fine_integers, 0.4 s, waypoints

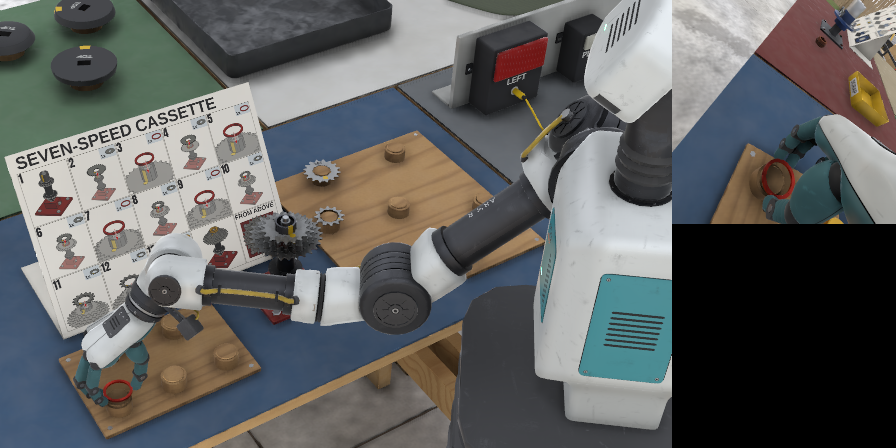R 635 -94 41, 2 1 -100, 82 58 2, 38, tips 15 19 124, 24 72 125, 6 72 125, -10 41 61, -21 40 55. Base. Camera 226 955 1296, 7 -76 -65, -99 -12 3
63451,-9426,4085,14421,27766,223,3774,1492,1947,12433,2393,7199,12506,608,7244,12509,-957,4054,6095,-2111,3992,5505,0,0,0

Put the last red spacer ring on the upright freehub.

63345,-9474,4890,14431,27786,214,2319,1580,2537,12327,2354,6879,12458,610,7056,12452,-968,4059,6089,-2080,3971,5498,23,29,5
